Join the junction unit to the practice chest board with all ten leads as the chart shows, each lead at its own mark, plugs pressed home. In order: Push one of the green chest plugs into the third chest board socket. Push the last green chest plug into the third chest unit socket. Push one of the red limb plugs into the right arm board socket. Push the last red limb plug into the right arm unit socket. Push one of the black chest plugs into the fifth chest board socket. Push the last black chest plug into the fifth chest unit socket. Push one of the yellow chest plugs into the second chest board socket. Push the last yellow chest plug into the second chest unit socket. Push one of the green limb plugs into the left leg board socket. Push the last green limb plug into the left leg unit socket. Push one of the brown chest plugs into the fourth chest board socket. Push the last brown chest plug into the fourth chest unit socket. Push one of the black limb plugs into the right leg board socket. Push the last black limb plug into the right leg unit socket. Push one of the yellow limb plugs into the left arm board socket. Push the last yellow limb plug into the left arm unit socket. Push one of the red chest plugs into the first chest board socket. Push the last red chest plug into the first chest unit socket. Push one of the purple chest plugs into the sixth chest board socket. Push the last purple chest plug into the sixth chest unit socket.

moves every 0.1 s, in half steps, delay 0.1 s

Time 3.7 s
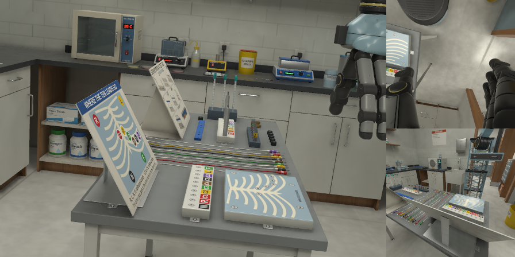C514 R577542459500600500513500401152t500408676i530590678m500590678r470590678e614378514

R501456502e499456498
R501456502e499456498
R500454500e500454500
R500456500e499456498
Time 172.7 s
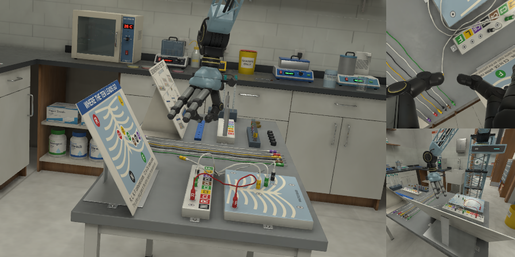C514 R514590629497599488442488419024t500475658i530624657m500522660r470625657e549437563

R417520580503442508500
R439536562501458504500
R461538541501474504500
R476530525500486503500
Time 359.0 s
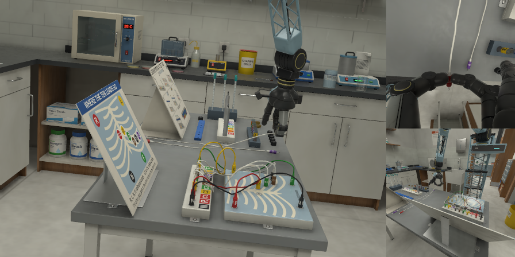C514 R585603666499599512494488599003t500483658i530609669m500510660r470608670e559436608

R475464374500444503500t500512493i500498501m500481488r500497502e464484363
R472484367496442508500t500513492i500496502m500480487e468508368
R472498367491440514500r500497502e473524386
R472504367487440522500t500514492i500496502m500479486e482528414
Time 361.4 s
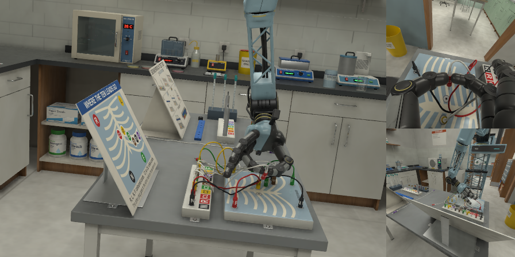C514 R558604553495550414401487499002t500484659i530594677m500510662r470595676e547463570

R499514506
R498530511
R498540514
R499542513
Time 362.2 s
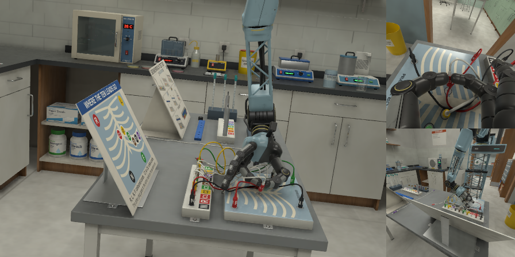C514 R557614555495550414401487498002t500484659i530594676m500510662r470595676e547472573

R501510502
R501510504
R500506507
R499504513
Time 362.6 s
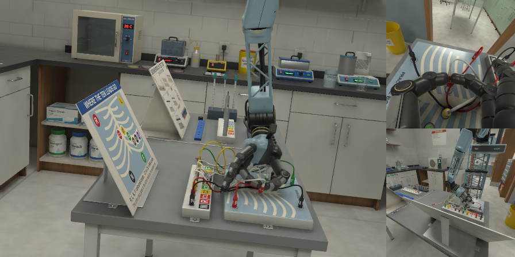C514 R557615555495550414401487498002t500485659i530594676m500510662r470595676e548473573

R499504518
R498504521
R499504523
R499504523t500519487m500471478
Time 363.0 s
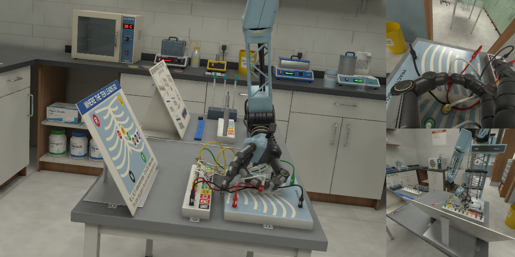C514 R557615557495550414401487498002t500484659i530594676m500510662r470595676e548474574

R499506523
R498506521
hold
hold
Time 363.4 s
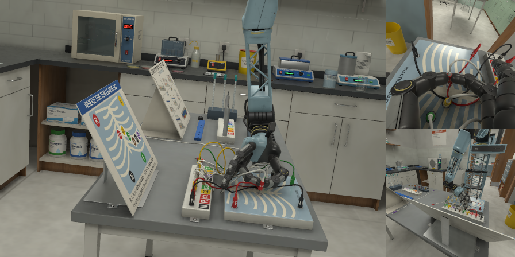C514 R557615560495550413401487498003t500484659i530594676m500510662r470595676e548474576

hold
hold
hold
R501504502
R500504497
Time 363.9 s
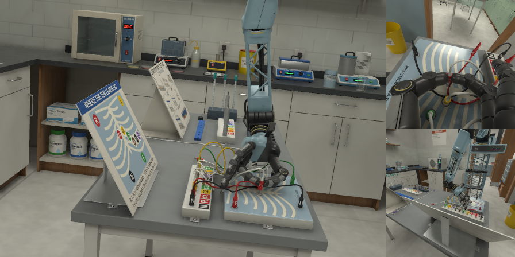C514 R557615560495550413401487498003t500484659i530594676m500510663r470595676e548474577

R500506497
R500510500
R498512501
R497512502
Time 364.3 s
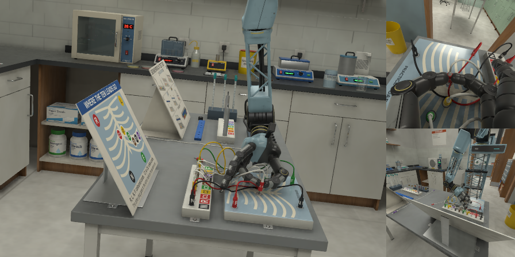C514 R557616560495550414401487498003t500484659i530594676m500510663r470595676e548474576

R495514504
R495514504
R495512504
hold
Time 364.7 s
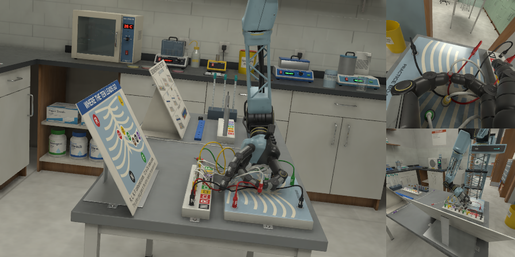C514 R557617560495550414401487498002t500484659i530594676m500510662r470596676e548475576

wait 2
Rt500518488i500503499m500473479r500501499
Rt500509494i500515492m500486489r500506497
Rt500499499i500521488m500502496r500516491
Rt500495500i500520487m500508498r500522487
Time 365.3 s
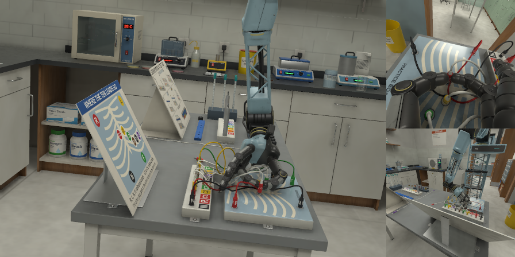C514 R557617560495551414401487498003t500484659i530599675m500510662r470598674e548476576

Rt500494500i500517488m500509499r500520486
Rt500494499i500511491r500520483
Rt500496499m500503500r500509492
Rr500506495
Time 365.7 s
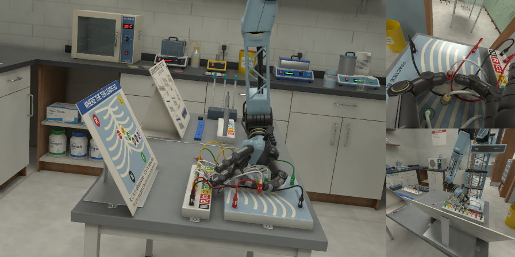C514 R557618560495551414401488498016t500479658i530622659m500518660r470620661e548476576

hold
Rr500499501
Rr500499501
Rt500500501
R500494497503502498500t500501500
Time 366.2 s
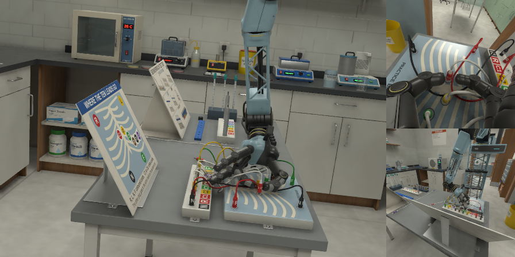C514 R557618560495551414401488498018t500477657i530624657m500519660r470625657e548476576

R502484496511502495500t500501500
R501474494519502491500t500502500
R501472494522502489500
R499478496519502491500
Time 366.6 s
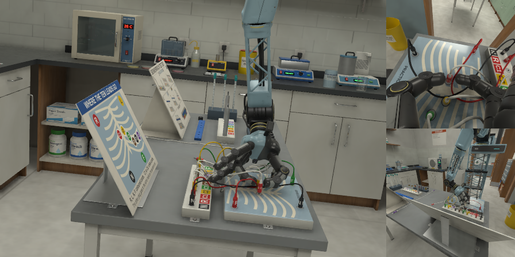C514 R557615560496558419400492499017t500478658i530624657m500519660r470625657e547470571

R500488497e498478470
Re499496486
hold
hold
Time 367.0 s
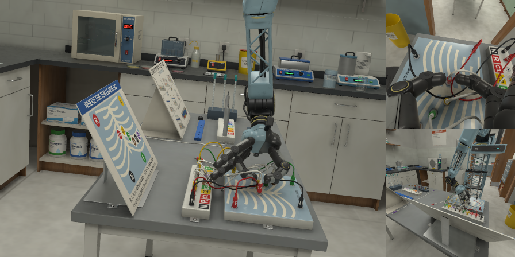C514 R557612559497563423400495499016t500479658i530624657m500519660r470625657e546464565

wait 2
Rt500503500m500496500
Rt500504500m500495500
Rt500504500m500495500
Rt500504500m500495500
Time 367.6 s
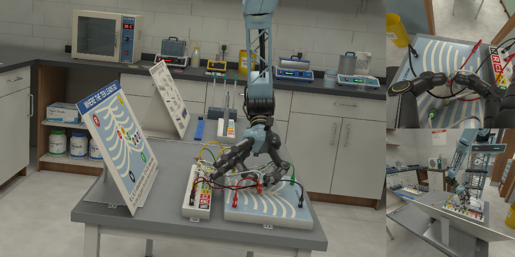C514 R557612559498563423400495499012t500481658i530624657m500516660r470625657e546464565

Rt500503500m500495500
Rt500504500m500495500
Rt500504500m500495500
Rt500504500m500495500
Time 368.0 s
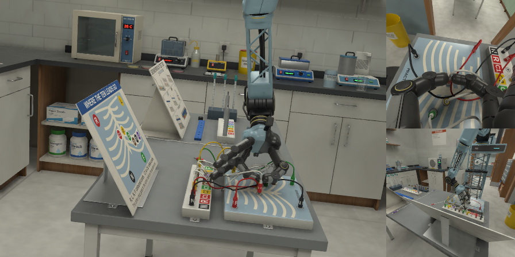C514 R557612559498563423400495499002t500485658i530624657m500511660r470625657e546464565

R500504500t500500499m500499499
R499510498t500504497i500497503m500492495r500498502
R499514498t500505497i500495505m500491495r500496503
R500516497i500493506r500495504
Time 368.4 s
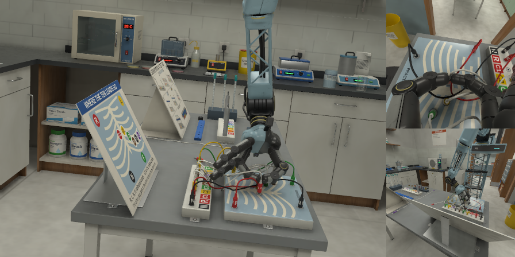C514 R557613559498563423400495499000t500486658i530624657m500509660r470625657e546465565

R500518497t500506497m500490495r500496503
R499518496t500507497i500498502m500489494r500493505
R498514497i500497502m500488494r500493505
R499514498r500493505
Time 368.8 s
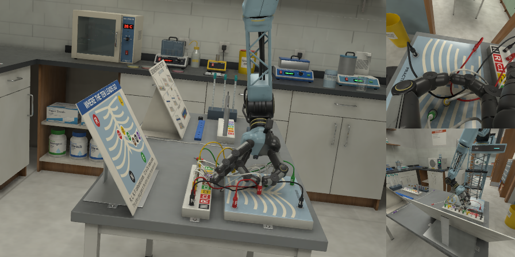C514 R557614559498563422400495499000t500486657i530617663m500510660r470618662e546466565

R498514501t500508497m500487493
Rt500508496i500496503m500486492r500497502
R498516501t500509496i500495503m500485492r500497502
hold
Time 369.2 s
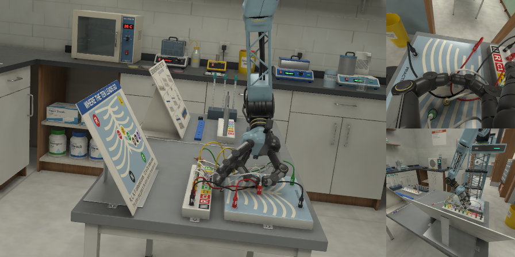C514 R557614559498563423400495499000t500486657i530614665m500510660r470612667e546466565

Ri500496502m500484491r500497502
Rt500510495i500498502m500483490
hold
R498514501i500498501r500498501
R498510501t500505497i500503498m500490494r500504498
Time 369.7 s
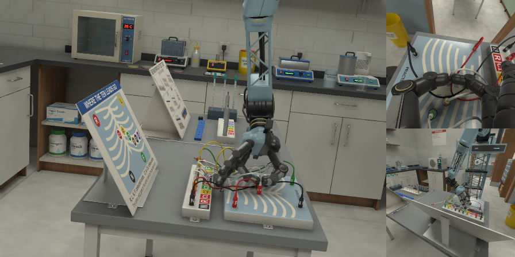C514 R557614560498563423400495499000t500486657i530609669m500510660r470608669e546466565

R500504500t500495500i500512491m500504498r500512492
R500496500t500490501i500515488m500512500r500514489
R501484502t500488502i500513490m500514501r500511491
R501464504t500490501r500507494
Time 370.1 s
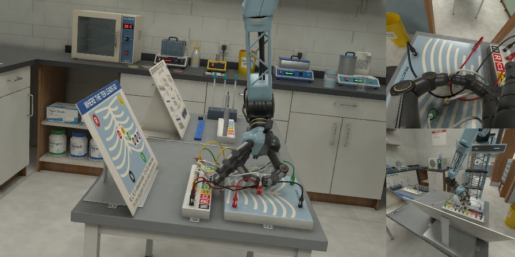C514 R557614560498563423400495499006t500483657i530617663m500513658r470618663e546466565

R500448510t500496500m500504500
R498432528m500501500
R494422549504496499500
R475422575518490501500e505422479
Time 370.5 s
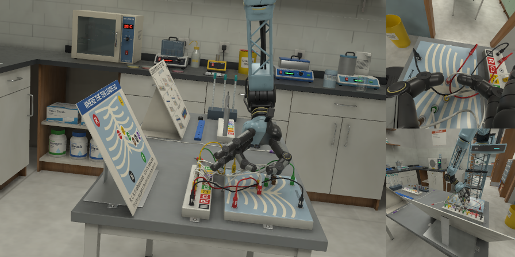C514 R557605562497564423400495499024t500475657i530625657m500523660r470625657e546457565

R457434593534484505500e506424451
R442456607543478508500
R437476613546478509500
R434490620546480509500
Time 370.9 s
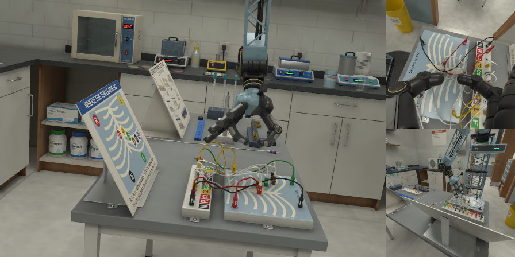C514 R550591580501577436401493489024t500475658i530625657m500523660r470625657e548443559

R435496622544480513500
R435498622542480514500
R438500622541482515500
R438500622540484518500e497520492
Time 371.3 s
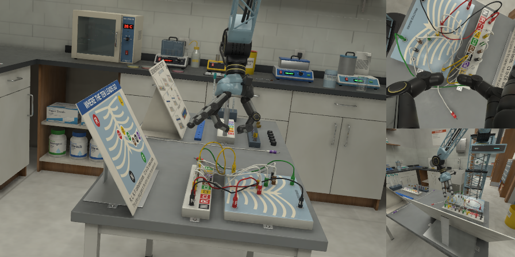C514 R537590605502592461404491473024t500475658i530625657m500523660r470625657e548442554

R440502621537484517500
R443508611535486517500
R449516599528490514500
R461530578521492512500
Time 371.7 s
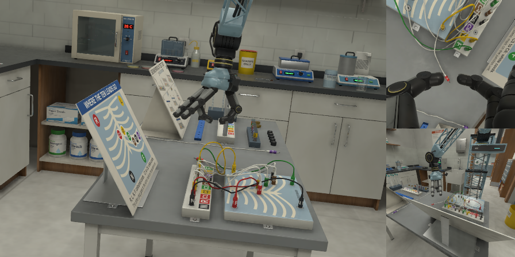C514 R525590629495599484409489460024t500475658i530625657m500523660r470625657e547446556

R471538556514494509500
R482534533
R489524518505498504500
hold
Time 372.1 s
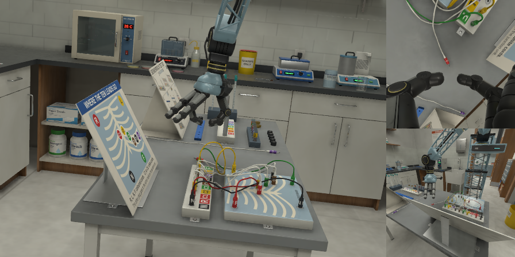C514 R519597641490599493411488455024t500475658i530625657m500523660r470625657e546453561

R500506503
R500502500501500502500
hold
hold
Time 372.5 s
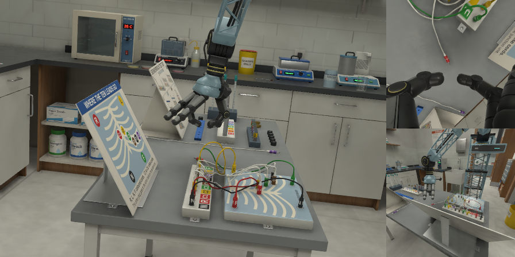C514 R518598643489599494412488455024t500475658i530625657m500523660r470625657e546454562

R502506499500498500500
R503514498500492500500
R503532498500480500500
R504552495500466500500
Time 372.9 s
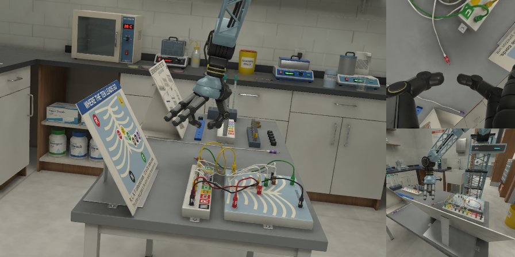C514 R518599642489599494413488453024t500475658i530625657m500523660r470625657e546455562

R505574494500456500500
R504588492501454502500
R504588495501462502500
R502576496501478502500
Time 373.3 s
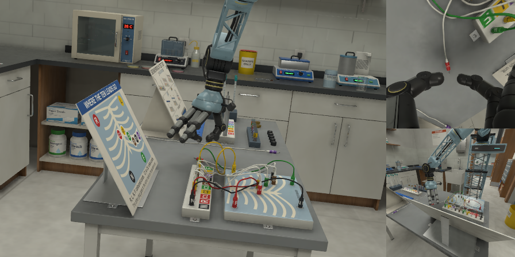C514 R519613641492599492429488431024t500475658i530625657m500523660r470625657e546465565

R502556499
R502538499500498500500
R502524499
R500518500e503516500
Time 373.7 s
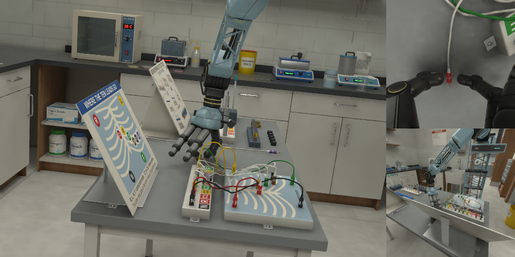C514 R519625641493599491436488424024t500475658i530625657m500523660r470625657e547475568

R500510500e502510499
R500506500e500510497
Rt500500501
hold
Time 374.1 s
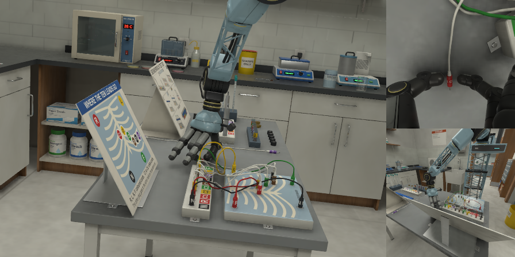C514 R519628641493599491437489424024t500475657i530625657m500523660r470625657e548478568

hold
Rt500501501m500498500
Rt500504501m500495500
hold
Rt500503501m500495500
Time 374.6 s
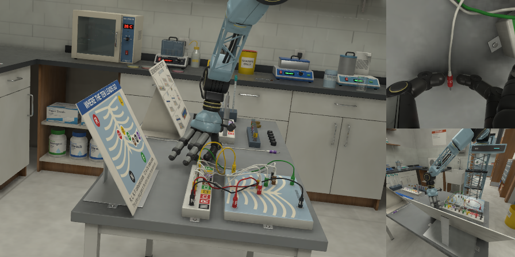C514 R520628641493599491436489424019t500478657i530625657m500520660r470625657e548478568

Rt500503501m500495500
Rm500495500
Rt500503501m500495500
Rt500503501m500495500
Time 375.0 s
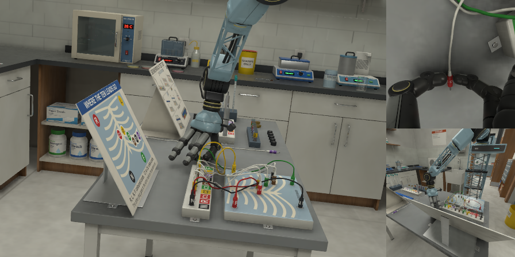C514 R520628641493599491437489424010t500481657i530625657m500514660r470625657e548478568

Rt500503501m500495500
Rt500501499m500495497r500499501
R500502500i500498502r500496503
R500498500t500503499i500497502m500494497r500495504
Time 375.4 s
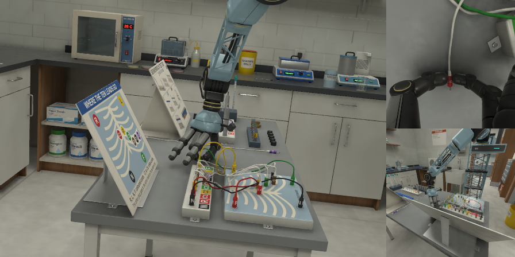C514 R519628641493599491437489424005t500483658i530624657m500511660r470625657e548478568

R502490499t500503499i500497503m500495498r500495504
R502480499r500497503
R500470500t500503498i500496503r500497502
R498456501t500504498i500497502m500495497r500497502
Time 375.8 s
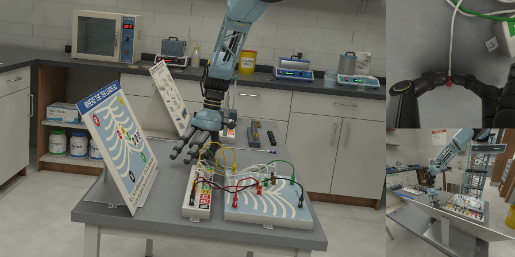C514 R520625641493599491436488424004t500483658i530621660m500510660r470619662e547476568

R500446500i500497502m500494497r500497502
R500450500t500505498i500496503m500493497r500498502
R500462500
R500482500t500506497i500496503m500491495r500497502
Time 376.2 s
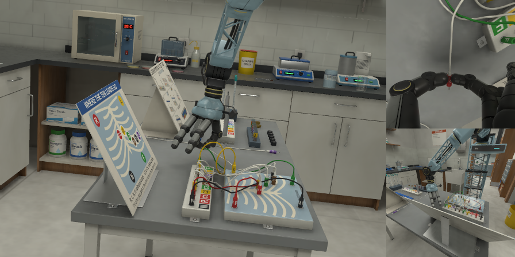C514 R520616641492599491437488424004t500483658i530616664m500510660r470616664e547469566

R500492500
Rt500507496i500497502m500489494r500497502
hold
Rt500508496i500497502m500488493r500497502
R499496496
R499488491498502497500t500509495i500497502m500486492r500497502
